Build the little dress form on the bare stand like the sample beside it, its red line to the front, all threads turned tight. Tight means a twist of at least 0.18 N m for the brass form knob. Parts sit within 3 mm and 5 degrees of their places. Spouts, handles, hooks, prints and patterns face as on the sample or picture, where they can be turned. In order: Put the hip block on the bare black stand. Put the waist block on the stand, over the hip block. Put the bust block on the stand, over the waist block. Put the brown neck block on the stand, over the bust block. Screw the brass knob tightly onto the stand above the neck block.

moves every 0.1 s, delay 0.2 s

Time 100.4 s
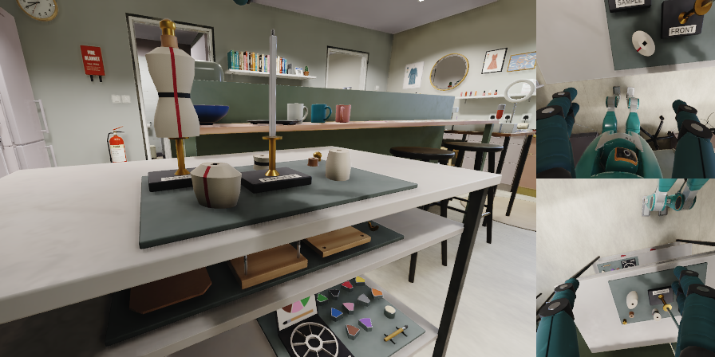C515 R566457316500600501405500469126t500425646i512574647m488574647e613415260 L477470307500600500595500531126t500575645i512426647m488426647e414425268 E482515

hold
B501498501
B505493505
B511486511
B516478516
B520473519
B523469522
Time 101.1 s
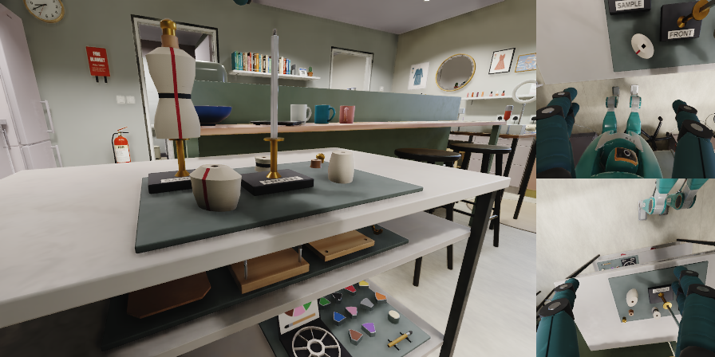C515 R566457316500600501405501469126t500425646i512574647m488574647e613415260 L477470307500600501595500531126t500575645i512426647m488426647e415425268 E482515

B524468524
B524468524
B523469522
B521472520
B517477517
